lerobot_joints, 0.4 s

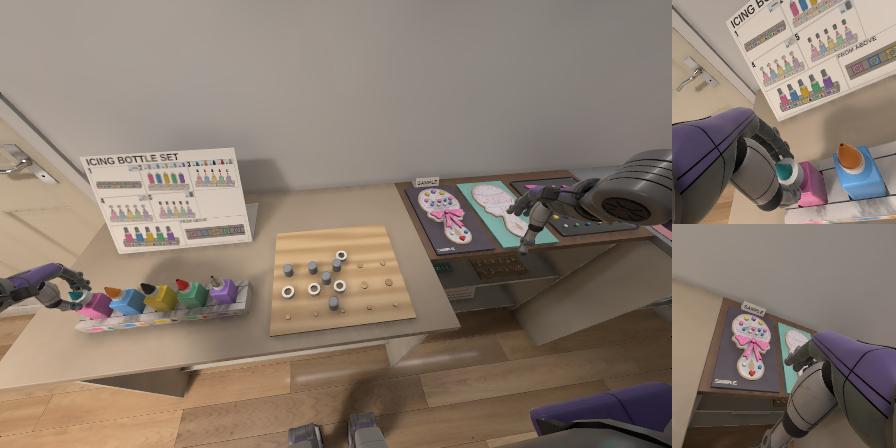R joints 110 104 -111 127 50 -64 62, 332 -450 1062, 0 0 -100, 88 -48 0, 96, tips 15 -12 123, 21 106 124, 4 106 125, -13 107 122. L joints 56 88 -81 91 59 -25 42, 386 534 939, 0 0 -100, -96 -28 0, 27, tips 16 -24 124, 24 -65 126, 7 -65 125, -10 -43 56. Torso joints 537. Base. Camera 84 -12 1430, 65 -10 -75, -15 -99 0
{"right_j1.pos": 109.7, "right_j2.pos": 104.1, "right_j3.pos": -110.9, "right_j4.pos": 126.9, "right_j5.pos": 50.1, "right_j6.pos": -63.6, "right_j7.pos": 61.7, "right_grip.pos": 100, "right_thumb_x.pos": 15.0, "right_thumb_y.pos": -12.1, "right_thumb_z.pos": 123.1, "right_index_x.pos": 21.1, "right_index_y.pos": 105.7, "right_index_z.pos": 124.2, "right_middle_x.pos": 4.0, "right_middle_y.pos": 106.3, "right_middle_z.pos": 125.3, "right_ring_x.pos": -12.5, "right_ring_y.pos": 106.7, "right_ring_z.pos": 121.6, "left_j1.pos": 56.4, "left_j2.pos": 88.4, "left_j3.pos": -80.8, "left_j4.pos": 91.3, "left_j5.pos": 59.3, "left_j6.pos": -25.4, "left_j7.pos": 42.3, "left_grip.pos": 28, "left_thumb_x.pos": 15.5, "left_thumb_y.pos": -23.6, "left_thumb_z.pos": 124.4, "left_index_x.pos": 23.6, "left_index_y.pos": -65.5, "left_index_z.pos": 125.8, "left_middle_x.pos": 6.5, "left_middle_y.pos": -64.8, "left_middle_z.pos": 125.1, "left_ring_x.pos": -10.0, "left_ring_y.pos": -42.8, "left_ring_z.pos": 55.9, "t1.pos": 537.2, "forward.pos": 0.0, "left.pos": 0.0, "turn_left.pos": 0.0}

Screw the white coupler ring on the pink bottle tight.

{"right_j1.pos": 109.8, "right_j2.pos": 104.1, "right_j3.pos": -110.8, "right_j4.pos": 126.9, "right_j5.pos": 50.1, "right_j6.pos": -63.7, "right_j7.pos": 61.7, "right_grip.pos": 100, "right_thumb_x.pos": 14.9, "right_thumb_y.pos": -12.0, "right_thumb_z.pos": 123.1, "right_index_x.pos": 21.1, "right_index_y.pos": 105.6, "right_index_z.pos": 124.3, "right_middle_x.pos": 3.9, "right_middle_y.pos": 106.3, "right_middle_z.pos": 125.3, "right_ring_x.pos": -12.6, "right_ring_y.pos": 106.7, "right_ring_z.pos": 121.6, "left_j1.pos": 55.4, "left_j2.pos": 87.1, "left_j3.pos": -79.5, "left_j4.pos": 81.6, "left_j5.pos": 110.6, "left_j6.pos": -22.7, "left_j7.pos": -25.0, "left_grip.pos": 12, "left_thumb_x.pos": 16.3, "left_thumb_y.pos": -38.9, "left_thumb_z.pos": 120.6, "left_index_x.pos": 22.2, "left_index_y.pos": -55.2, "left_index_z.pos": 123.0, "left_middle_x.pos": 6.3, "left_middle_y.pos": -58.9, "left_middle_z.pos": 123.1, "left_ring_x.pos": -10.0, "left_ring_y.pos": -42.2, "left_ring_z.pos": 56.1, "t1.pos": 537.1, "forward.pos": 0.0, "left.pos": 0.0, "turn_left.pos": 0.0}
